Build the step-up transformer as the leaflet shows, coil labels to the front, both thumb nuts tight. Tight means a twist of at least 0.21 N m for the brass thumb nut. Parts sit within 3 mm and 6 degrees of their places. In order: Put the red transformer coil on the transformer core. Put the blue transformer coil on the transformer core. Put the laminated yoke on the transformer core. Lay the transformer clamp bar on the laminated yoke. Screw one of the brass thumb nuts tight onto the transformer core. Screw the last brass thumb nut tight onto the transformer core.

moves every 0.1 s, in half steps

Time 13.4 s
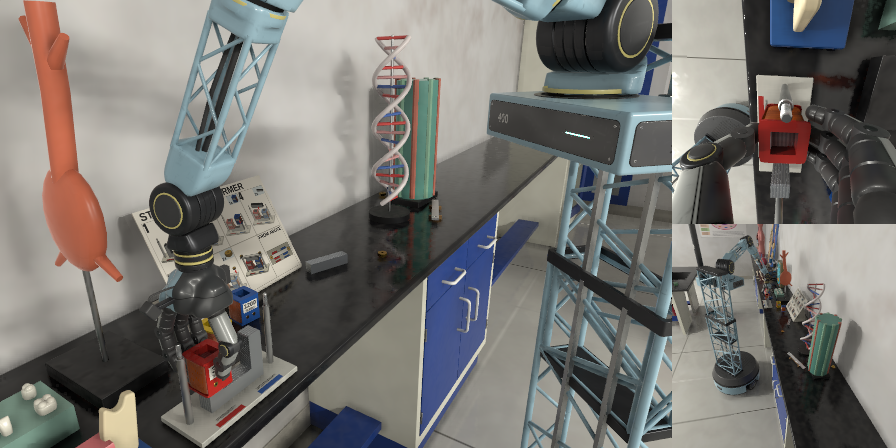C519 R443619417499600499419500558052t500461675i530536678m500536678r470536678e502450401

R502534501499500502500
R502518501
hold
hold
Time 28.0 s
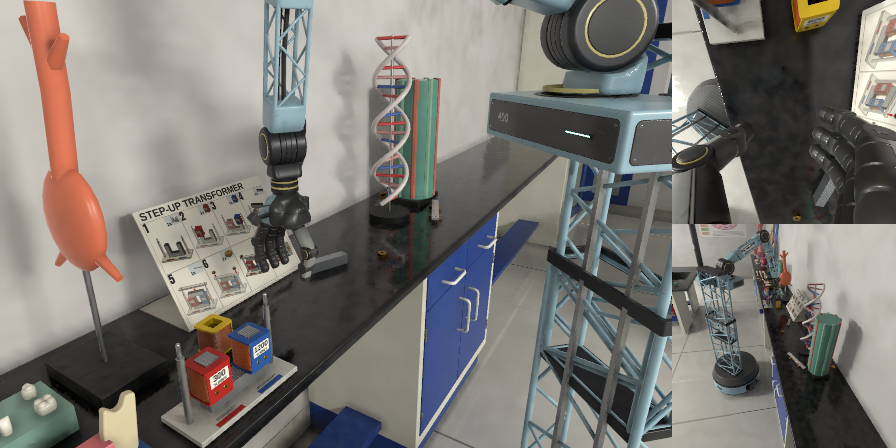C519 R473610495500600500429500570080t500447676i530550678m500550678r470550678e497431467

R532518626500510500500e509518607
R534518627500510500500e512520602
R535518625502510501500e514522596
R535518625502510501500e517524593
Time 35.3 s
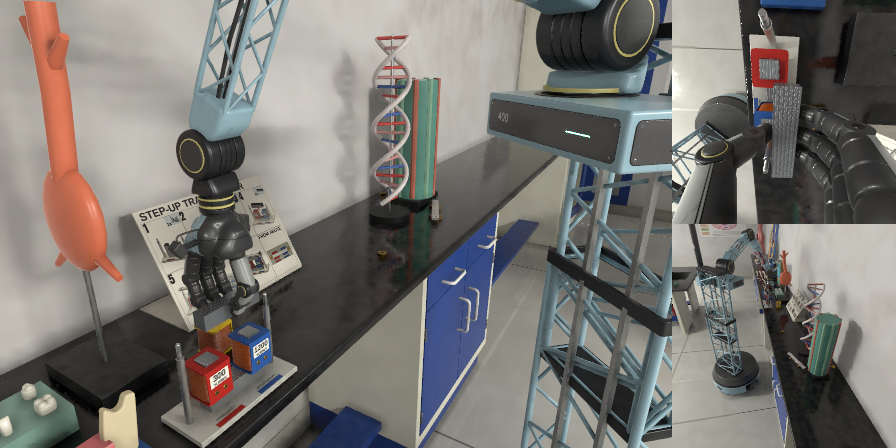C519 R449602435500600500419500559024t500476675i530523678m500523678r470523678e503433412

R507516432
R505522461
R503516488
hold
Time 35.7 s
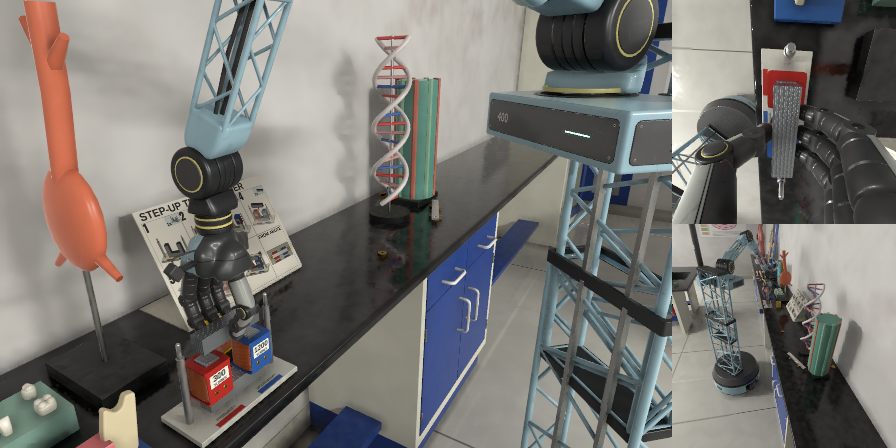C519 R450607427500600501419500558024t500476676i530523678m500523678r470523678e505437405

hold
hold
hold
hold
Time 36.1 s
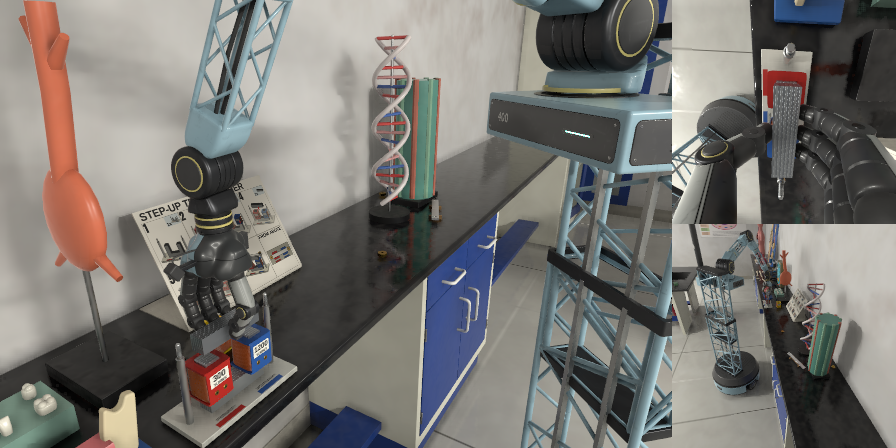C519 R450607427500600501419500558024t500476676i530523678m500523678r470523678e504437406

hold
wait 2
R501502503
R501508503
R502514504i500486495m500488497
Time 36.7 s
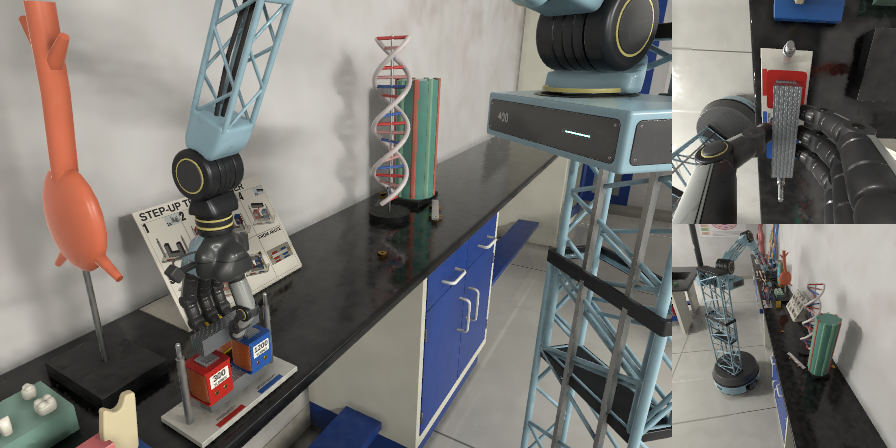C519 R450608427500600500419500558024t500476676i530523678m500523678r470523678e504438406

R501514503
R502512501
R500508500
R500502500
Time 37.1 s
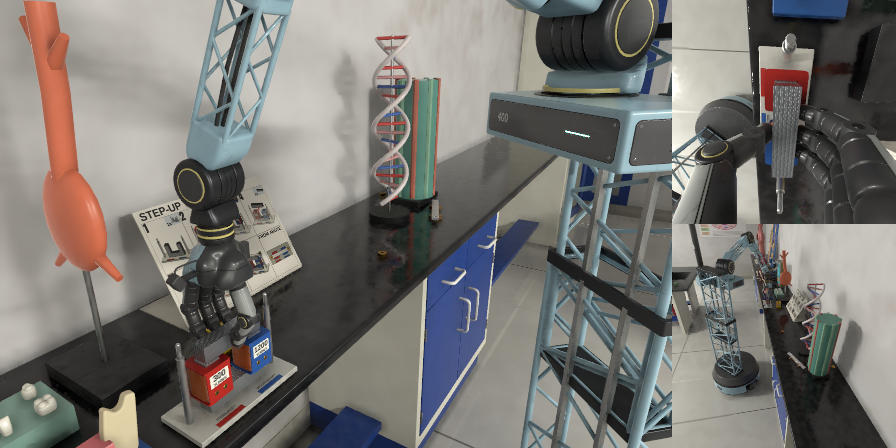C519 R450612428500600501419500558024t500476676i530523678m500523678r470523678e502441407

hold
hold
R502502501t500512496i500493498m500494498r500493498
Rt500501500i500500501m500499500r500500501
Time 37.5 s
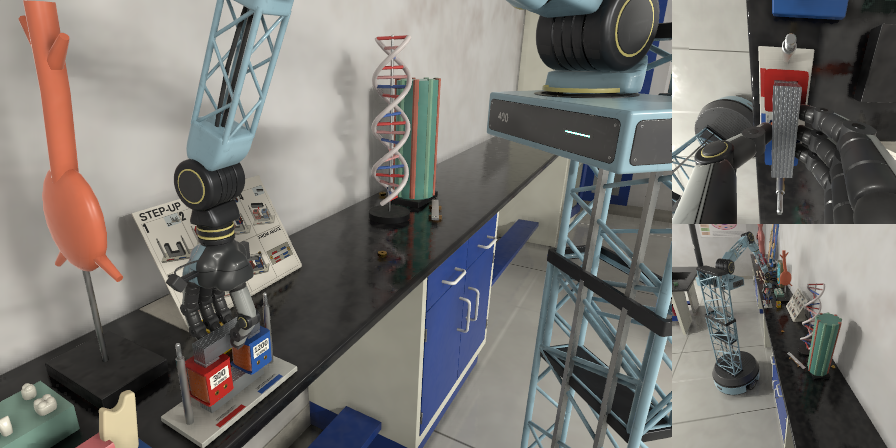C519 R450612428500600501419500558025t500476676i530523678m500523678r470523678e502441407

Rt500499500i500501500m500501500r500501500
hold
Rt500500499i500501499m500501500r500501499
Rt500499500i500501500m500501500r500501500
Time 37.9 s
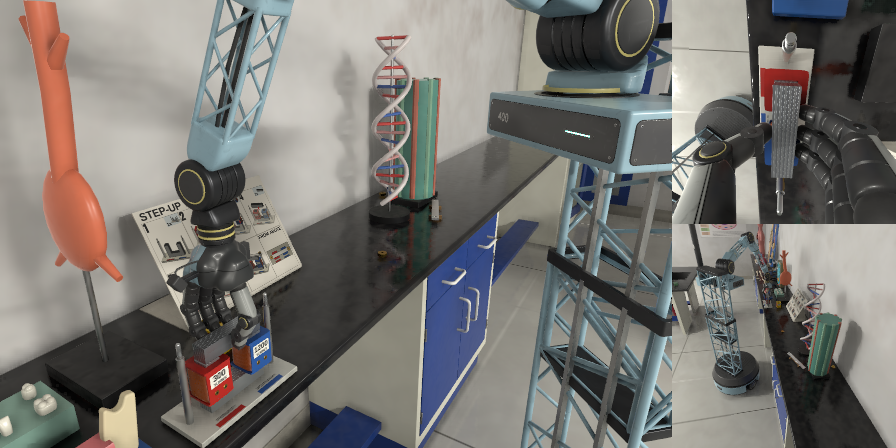C519 R450612428500600501419500558029t500473676i530525678m500525678r470525678e502441407

Rt500495500i500505500m500505500r500505500
Rt500491500i500508500m500509500r500508500
Rt500488500i500511500m500510500r500511500
Rt500491500i500508500r500508500
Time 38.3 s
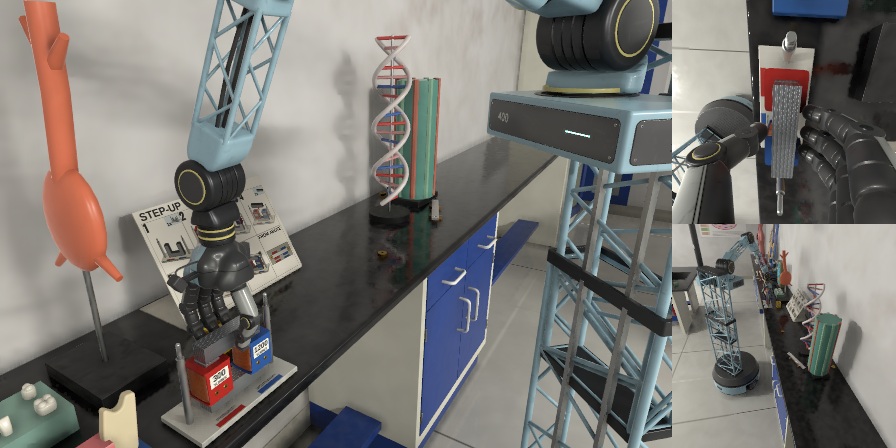C519 R451612428500600501419500558047t500464676i530534678m500534678r470534678e502441407

Rt500495500
hold
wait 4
R500490500
R500474500
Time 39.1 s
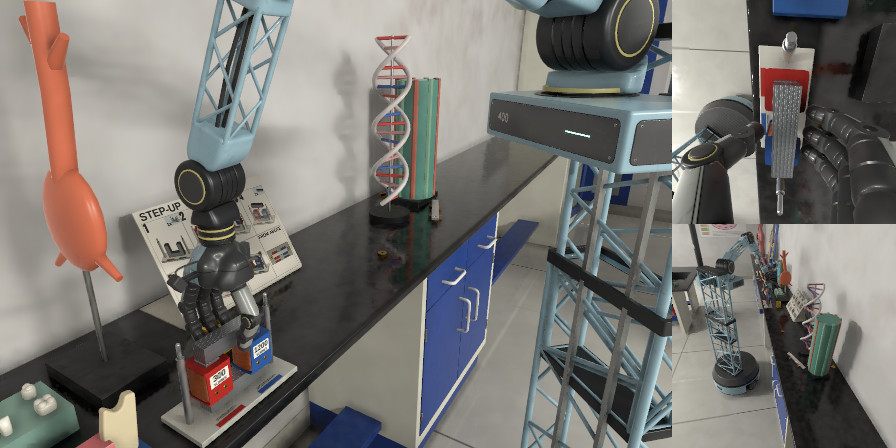C519 R451611428500600501419500558052t500461676i530537678m500536678r470537678e502441407

R502460501
R504454505
R516456519
R532460543500498500500
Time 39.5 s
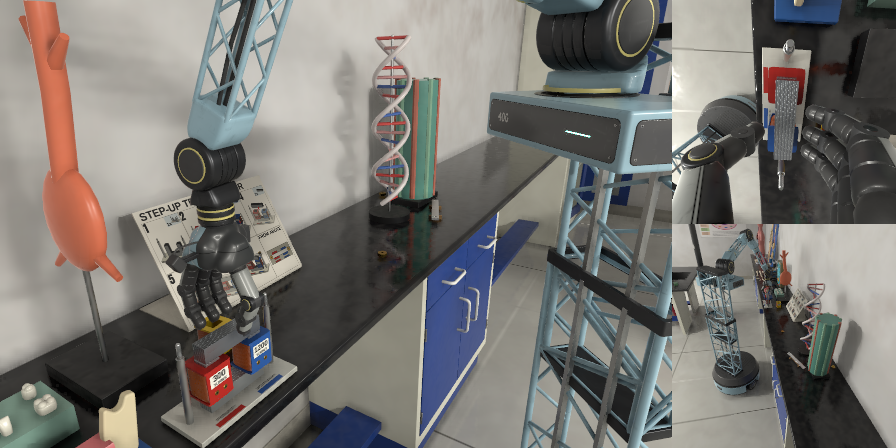C519 R452603429500600500419500558052t500461676i530537678m500536678r470537678e506433408

R554466569500496500500e509446553
R571472591500494500500e505446576
R580478602499494497500
R583482606499494497500
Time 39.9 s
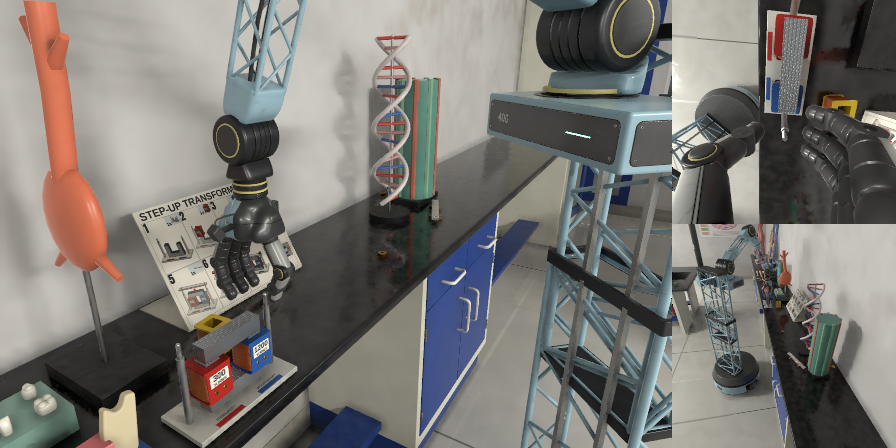C519 R465597445499600500416499555052t500461676i530537678m500536678r470537678e507422423

R582486603500494500500
R576488597500494500500e504464606
R572490592501494498500
R568492584499494497500
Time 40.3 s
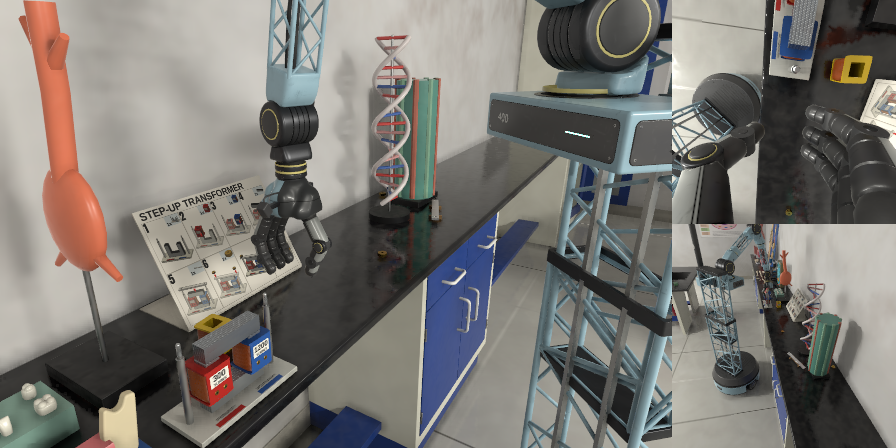C519 R480594465499600500414499551052t500461676i530537678m500536678r470537678e507414446

R566494583
R565494585500496500500
R566494583500496500500
R565494581501494498500
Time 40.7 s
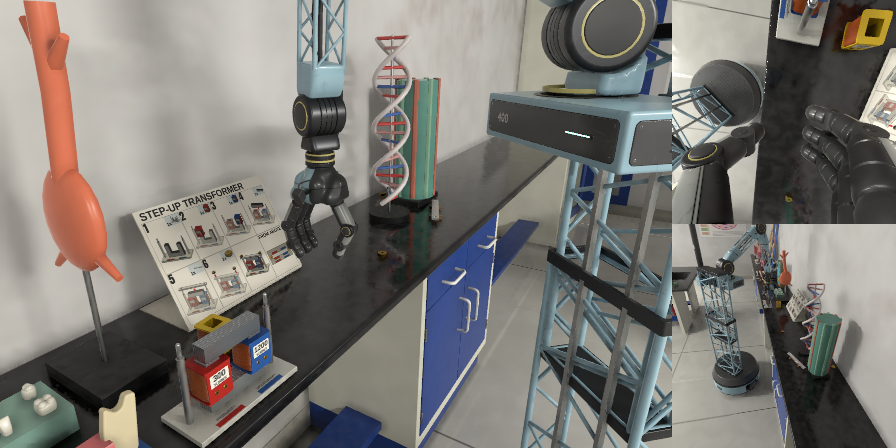C519 R494593482499600500412499548052t500461676i530537678m500536678r470537678e511410470

R566496583
R564496582500496500500
R567496586500496500500
R567496589500494500500
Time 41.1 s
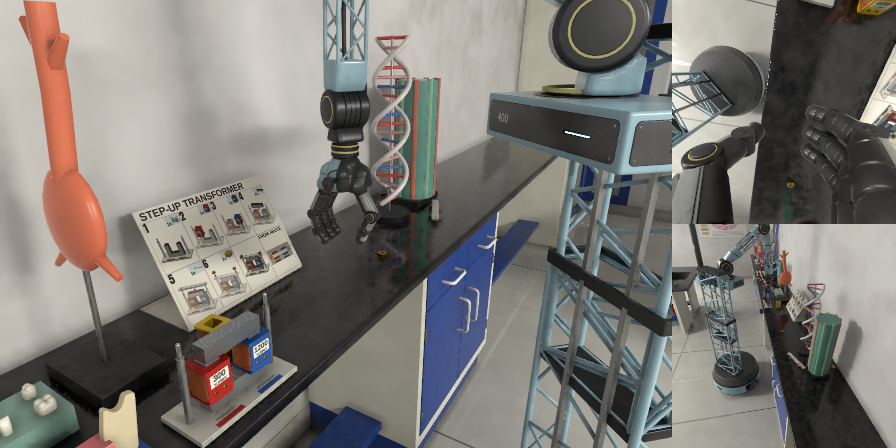C519 R507592499499600501411499545052t500461676i530537678m500536678r470537678e519408492

R570496588498494499500
R571496591
R575496599500496500500
R579496604501494498500
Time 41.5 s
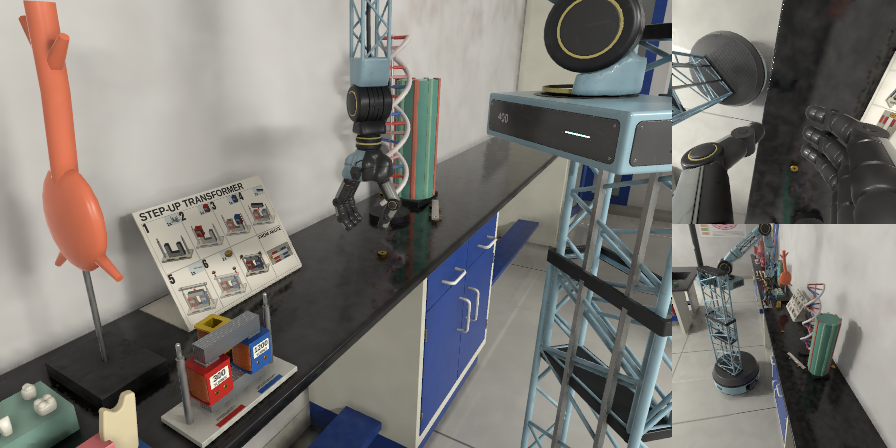C519 R521591518500600500409500542052t500461676i530537678m500536678r470537678e531407511

R580494606501494498500
R579494608500494500500
R582496610500494500500e568500566
R583496613500494500500e562502555
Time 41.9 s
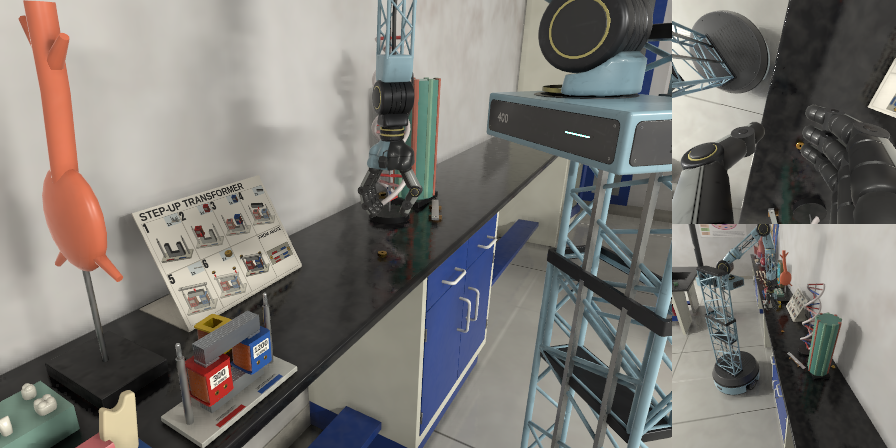C519 R537590540500600500407500538052t500461676i530537678m500536678r470537678e545406526

R584496616501494498500e562504552
R584496618501494498500e564506552
R578496612e559508546
R576496613502496501500e555510544
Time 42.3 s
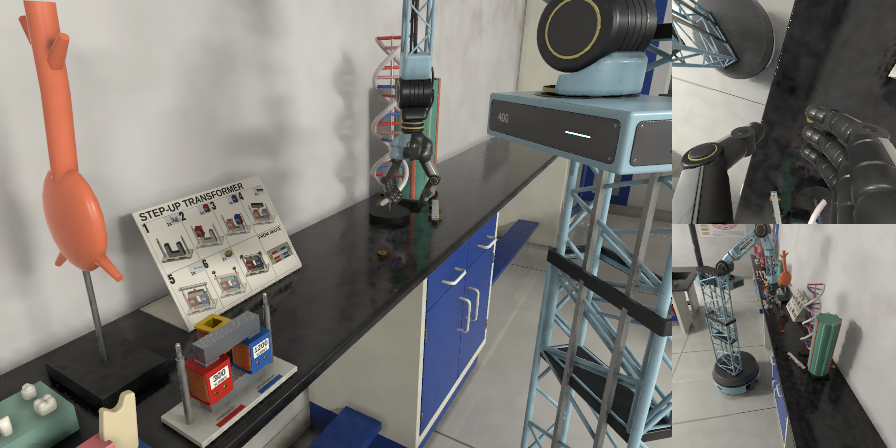C519 R553590563500600499406500534052t500461676i530537678m500536678r470537678e558408537

R574494612502494501500e552514542
R575494615501494498500e550516541
R574494616501494498500e548520540
R571496617e547524539
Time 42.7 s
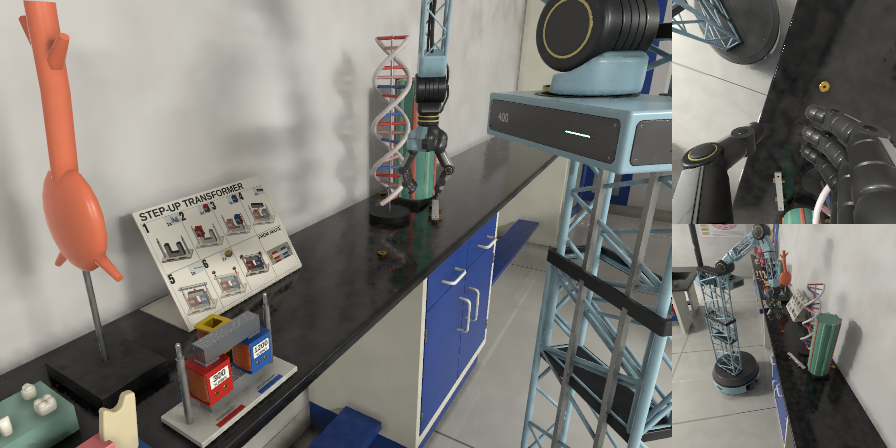C519 R568589587500600500405500530052t500461676i530537678m500536678r470537678e569411546

R567494615502496501500e544528539
R566494617502494501500e542532538
R564492620e539534539
R560494622501496498500e538540540
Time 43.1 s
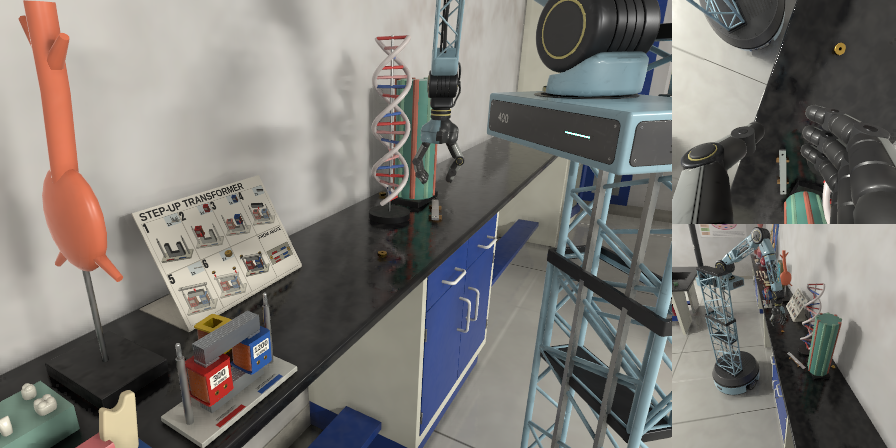C519 R582588611499600500404500527052t500461676i530537678m500536678r470537678e577418554

R557492625501496498500e536544541
R552492624e534552540
R548490627502496501500e531558541
R543490628502496501500e522564540
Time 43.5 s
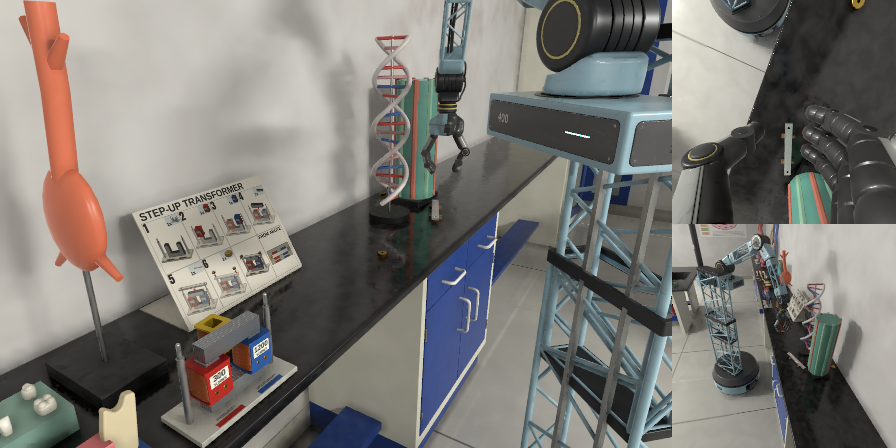C519 R592586636500600499403500524052t500461676i530537678m500536678r470537678e584428562

R537490629503496499500e517572541
R528492626e518578539
R519490620503498499500e521584539
R513488612e520586536
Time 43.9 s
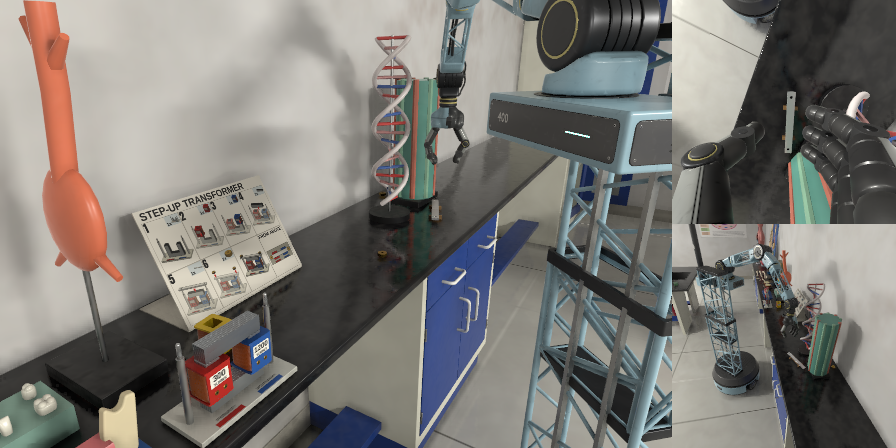C519 R598584662500600499402500522052t500461676i530537678m500536678r470537678e588445571

R506490600
R500492592
R495494572
R497494554
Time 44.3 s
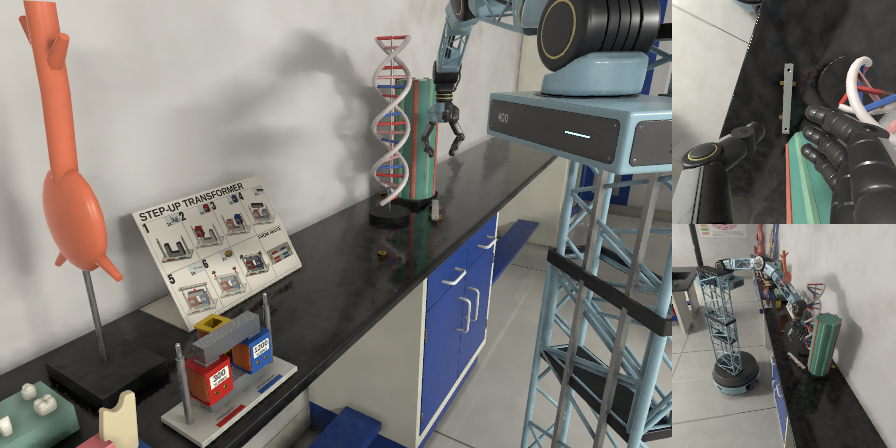C519 R599582681500600499402501522052t500461676i530537678m500536678r470537678e592463577

R496496528
R498498511
hold
hold
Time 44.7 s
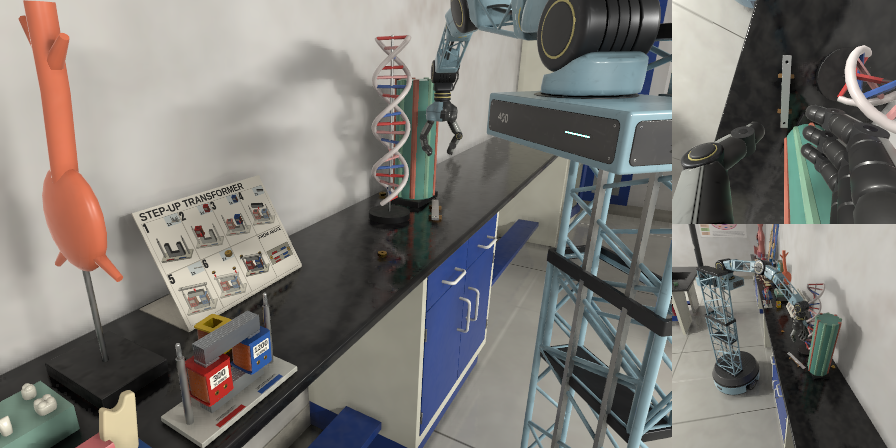C519 R598582685500600500402500522052t500461676i530537678m500536678r470537678e593468578

hold
hold
hold
R499498497
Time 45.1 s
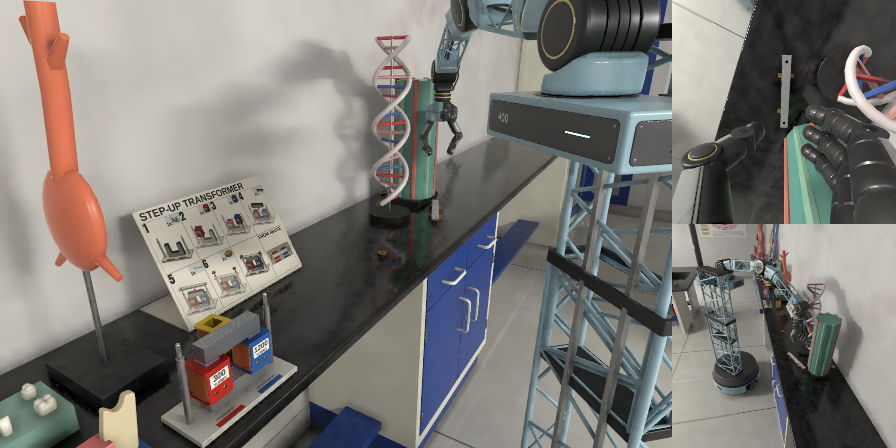C519 R598582685500600500402500522052t500461676i530537678m500536678r470537678e593467578

hold
hold
R500500500
hold
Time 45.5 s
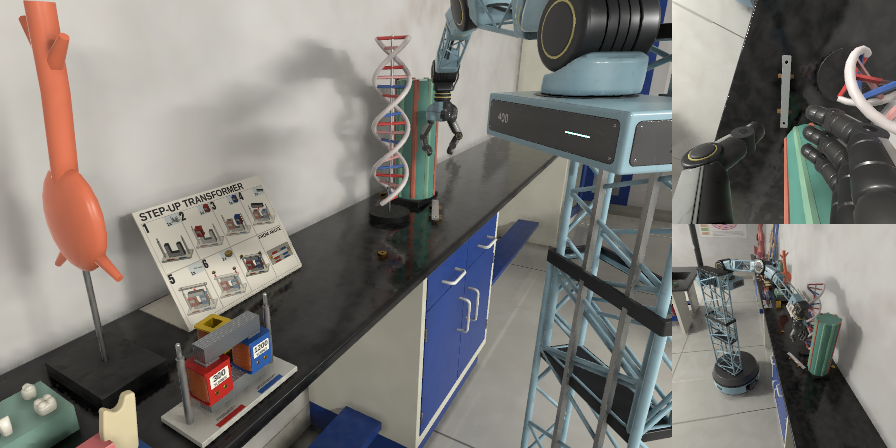C519 R598582685500600500402500522052t500461676i530537678m500536678r470537678e593467578

R500506500
R500516500e500518500
R501532498e500534500
R501544498e500546500
